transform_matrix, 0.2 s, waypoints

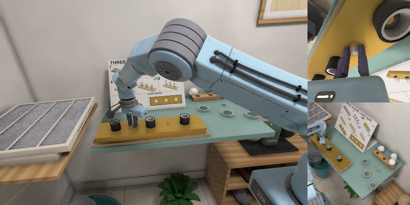R 553 -376 56, 0 0 -100, 82 -57 0, 18. Camera 477 218 432, -4 -90 -43, -100 7 -6
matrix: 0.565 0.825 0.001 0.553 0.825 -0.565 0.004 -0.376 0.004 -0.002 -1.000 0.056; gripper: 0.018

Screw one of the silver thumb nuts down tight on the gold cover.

matrix: 0.898 0.440 0.003 0.550 0.440 -0.898 0.003 -0.378 0.004 -0.002 -1.000 0.054; gripper: 0.000
